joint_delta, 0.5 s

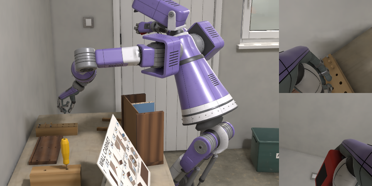R joints 69 59 -21 130 23 -76 -20, 557 -324 453, 67 -66 -34, 73 66 16, 33, tips -4 21 121, 22 65 124, 4 74 126, -15 67 122. L joints 117 58 -120 106 43 -72 110, 525 335 126, 2 2 -100, -72 -70 -3, 5, tips 16 -38 122, 23 -58 124, 6 -59 124, -10 -40 65. Torso joints 448. Base. Camera -951 1531 791, 61 -74 -29, -77 -64 -1

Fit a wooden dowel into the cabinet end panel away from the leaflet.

R500500500501500499500485t513548479i498475489m500482493r503491497 L460501495378497603450510t499507502i501496501m500497502r500500501 B500500500
